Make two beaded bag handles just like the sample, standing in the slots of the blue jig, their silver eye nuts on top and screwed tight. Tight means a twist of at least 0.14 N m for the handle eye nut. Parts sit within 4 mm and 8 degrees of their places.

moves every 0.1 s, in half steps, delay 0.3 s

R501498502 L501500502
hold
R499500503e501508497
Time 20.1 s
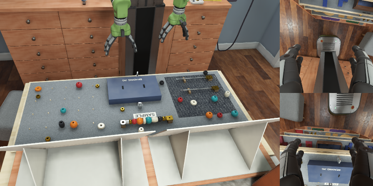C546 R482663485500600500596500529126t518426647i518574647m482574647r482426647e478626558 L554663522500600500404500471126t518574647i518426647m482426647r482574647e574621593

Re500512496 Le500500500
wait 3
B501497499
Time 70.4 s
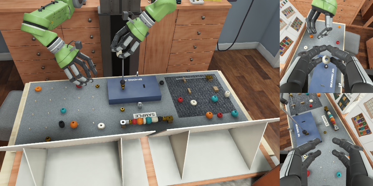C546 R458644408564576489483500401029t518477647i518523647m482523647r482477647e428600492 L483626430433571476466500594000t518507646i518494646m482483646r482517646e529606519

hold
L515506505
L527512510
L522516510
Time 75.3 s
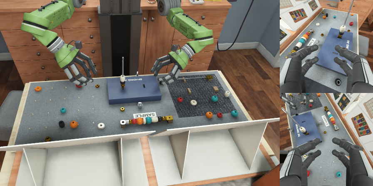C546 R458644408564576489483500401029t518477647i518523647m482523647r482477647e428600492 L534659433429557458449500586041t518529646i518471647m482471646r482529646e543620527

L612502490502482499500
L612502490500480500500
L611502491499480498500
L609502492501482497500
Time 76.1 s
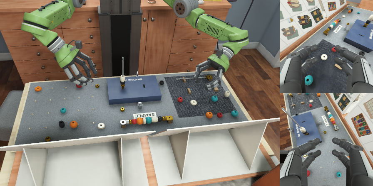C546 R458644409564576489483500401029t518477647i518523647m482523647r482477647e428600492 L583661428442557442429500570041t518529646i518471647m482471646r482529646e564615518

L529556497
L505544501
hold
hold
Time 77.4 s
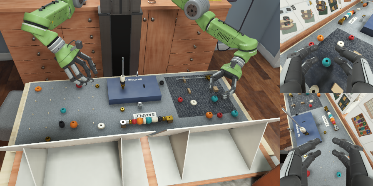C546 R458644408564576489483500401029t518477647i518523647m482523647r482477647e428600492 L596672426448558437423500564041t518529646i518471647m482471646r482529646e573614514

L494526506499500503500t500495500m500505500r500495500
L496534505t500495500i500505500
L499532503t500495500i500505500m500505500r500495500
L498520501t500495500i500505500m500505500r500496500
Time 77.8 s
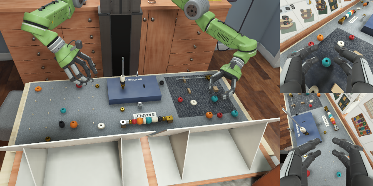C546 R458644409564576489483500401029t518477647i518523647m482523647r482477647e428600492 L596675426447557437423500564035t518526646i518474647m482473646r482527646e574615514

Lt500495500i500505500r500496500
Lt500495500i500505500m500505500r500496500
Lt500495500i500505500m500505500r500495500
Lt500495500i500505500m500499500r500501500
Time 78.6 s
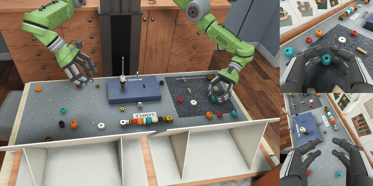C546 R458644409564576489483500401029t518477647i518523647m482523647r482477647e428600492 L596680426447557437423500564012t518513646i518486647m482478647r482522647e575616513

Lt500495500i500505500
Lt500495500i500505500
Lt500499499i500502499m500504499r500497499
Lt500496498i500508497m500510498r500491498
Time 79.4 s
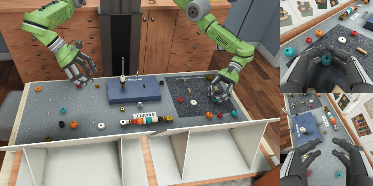C546 R458644409564576489483500401029t518477647i518523647m482523647r482477647e428600492 L596680426447557437423499564000t518506647i518493647m482480647r482521647e575616513

hold
Li500505498
hold
Le495512503
Re500508496 L498498504t500498499e500504500
Li500505498
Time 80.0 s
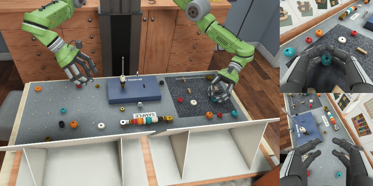C546 R458644409564576489483500401029t518477647i518523647m482523647r482477647e428600492 L596680426447557437423499564000t518505646i518493646m482480647r482521646e575616513

hold
hold
hold
hold
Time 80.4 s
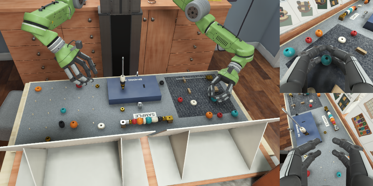C546 R458644409564576489483500401029t518477647i518523647m482523647r482477647e428601492 L596680426447557437423499564000t518506646i518493646m482480647r482521646e574617513

hold
L499492503
L497470502e490502506
L489446502e481504511
L461434504499506498500
L431436505500510500500
L408442505500514500500
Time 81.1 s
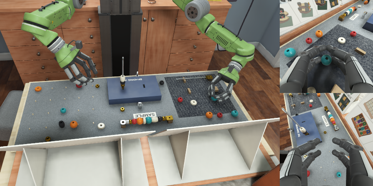C546 R458644408564576489483500401029t518477647i518523647m482523647r482477647e428601492 L596676426447557437423500564000t518506646i518493646m482480647r482521646e572617515

L400446503500516500500i500504498
L396448505499518503500
L398448504499518503500
L398448504499518503500
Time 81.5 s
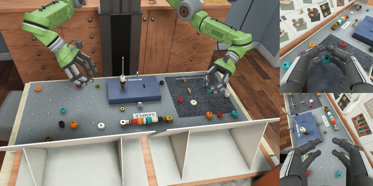C546 R458644409564576489483500401029t518477647i518523647m482523647r482477647e428601492 L581663427444558441428501569000t518506646i518493646m482480647r482521646e561619519

L398448504499518503500
L397448506499518503500
L399448505501518502500
L398448504501518502500
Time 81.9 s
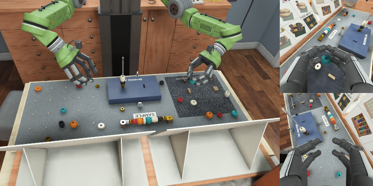C546 R458644408564576489483500401029t518477647i518523647m482523647r482477647e428601492 L559652428437558448436500577000t518506646i518493646m482480647r482521646e551618523

L398448504498516501500
L396448505498516501500
L399448505501518502500
L399448505501518502500t500498498
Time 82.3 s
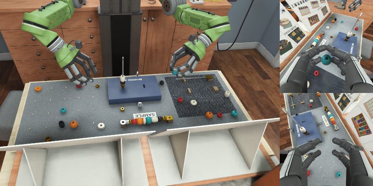C546 R458644409564576489483500401029t518477647i518523647m482523647r482477647e428601492 L538641428431558456446500584000t518506646i518493646m482480647r482521646e544616524

L399450505499516503500
L401454504499516503500
L401460504500514500500t500498499
L404472505500510500500
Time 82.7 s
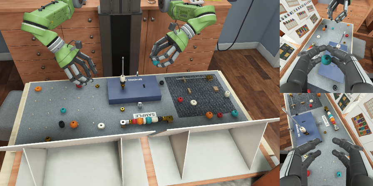C546 R458644409564576489483500401029t518477647i518523647m482523647r482477647e428601492 L516631429427558464456500590000t518506646i518493646m482480647r482521646e539612523

L406484506498508501500
L418500506
L432510507
L462508506
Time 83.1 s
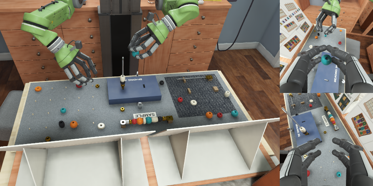C546 R458644408564576489483500401029t518477647i518523647m482523647r482477647e428601492 L495624430424558471464500593000t518506646i518493646m482480647r482521646e533611522

L488502503
hold
hold
hold
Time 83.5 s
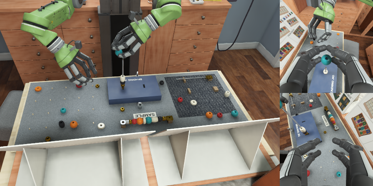C546 R458644409564576489483500401029t518477647i518523647m482523647r482477647e428601492 L483625431423557471465500594000t518506646i518493646m482480647r482521646e531612522

hold
L502500503
L505500504
hold
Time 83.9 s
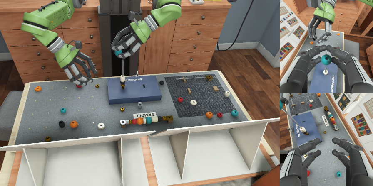C546 R458644408564576489483500401029t518477647i518523647m482523647r482477647e428601492 L483625430423557471465500594000t518506646i518493646m482480647r482521646e531612522

hold
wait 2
L502498503
L514504508
L527510510503502501500
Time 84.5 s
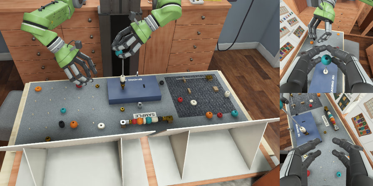C546 R458644408564576489483500401029t518477647i518523647m482523647r482477647e428601492 L483625431423557471465500594000t518506646i518493646m482480647r482521646e531612523

L524514509
Re501498497 L510520506500500500500e503514501
L502536503
L499552503
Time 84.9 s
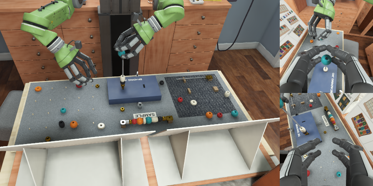C546 R458644409564576489483500401029t518477647i518523647m482523647r482477647e428601492 L487627432423557473466499594000t518506646i518493646m482480647r482521646e532612523

L499570503
L502588503
L502586503
L502570503
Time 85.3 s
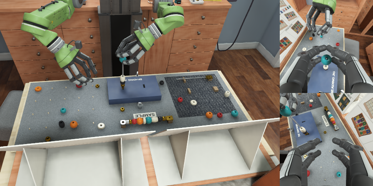C546 R458644409564576489483500401029t518477647i518523647m482523647r482477647e428601492 L487638432423557472466499594000t518506646i518493646m482480647r482521646e532617525

L502540503
L499514503
L499500503
hold
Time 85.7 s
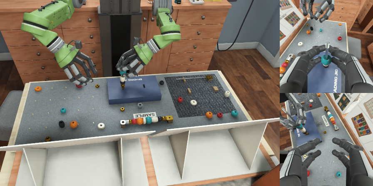C546 R458644408564576489483500401029t518477647i518523647m482523647r482477647e428601492 L487653432423557472466499594000t518506646i518493646m482480647r482521646e532622527

hold
hold
hold
Lt500503500i500498500m500502499r500498499
Lt500514501i500487501m500497500r500502500
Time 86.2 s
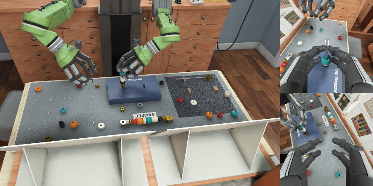C546 R458644409564576489483500401029t518477647i518523647m482523647r482477647e428601492 L487653432423557472466500594000t518506646i518493646m482480647r482521646e532622527

Lt500520501i500480501m500493500r500506500
Lt500518501i500481501m500493500
Lt500510500r500505500
Li500495500m500498500
hold
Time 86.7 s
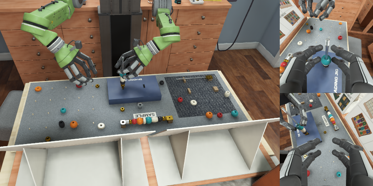C546 R458644409564576489483500401029t518477647i518523647m482523647r482477647e428601492 L487653432423557472466500594032t518525647i518477647m482475647r482525646e532622527

hold
Lt500499500i500501499
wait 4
Lr500499500
hold
L504498502
L518496508
L535494517
L547490521
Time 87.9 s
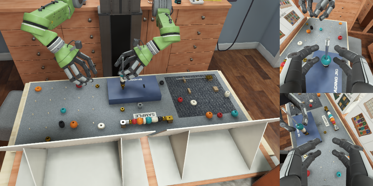C546 R458644408564576489483500401029t518477647i518523647m482523647r482477647e428601492 L487653432423557472466500594038t518527647i518473646m482473647r482527646e532622527

L552486521
L540476516
L522464510
L509472504
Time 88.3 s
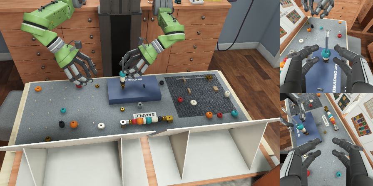C546 R458644408564576489483500401029t518477647i518523647m482523647r482477647e428601492 L495652435423557472465500594038t518527647i518473646m482473647r482527646e534622530

hold
hold
L499498503
Lr500501500
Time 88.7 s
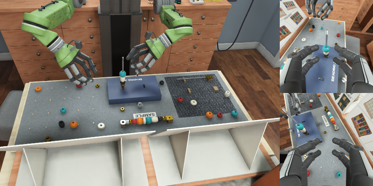C546 R458644409564576489483500401029t518477647i518523647m482523647r482477647e428601492 L500646436423557472465500594038t518527647i518473646m482473647r482527646e534620530

Lt500506502i500494502m500494502r500506502
Lt500517504i500480504m500480504r500520504
Lt500532503i500468503m500467502r500535502
Lt500536499i500461499m500461498r500538499
Lt500528496i500470496m500471496r500529496
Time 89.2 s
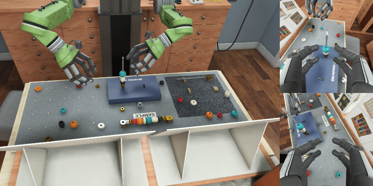C546 R458644409564576489483500401029t518477647i518523647m482523647r482477647e428601492 L499646436423557472466500594044t518530648i518470647m482470648r482530648e534620530

Lt500516496i500483496
Lt500508498
hold
Lt500501500
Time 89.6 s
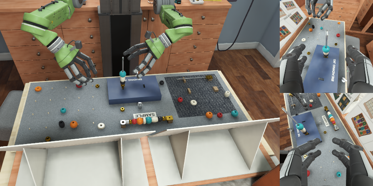C546 R458644408564576489483500401029t518477647i518523647m482523647r482477647e428601492 L499646436423557472466500594124t518570648i518430648m482429648r482570648e534620530

L512500505501500497500t500490500i500505500m500504500r500495500
L538506513505502488500t500487500i500510500m500510500r500490500
L563512521508504477500t500489500i500512500m500511500r500488500
L586518529509506472500t500492500i500511500m500510500r500489500
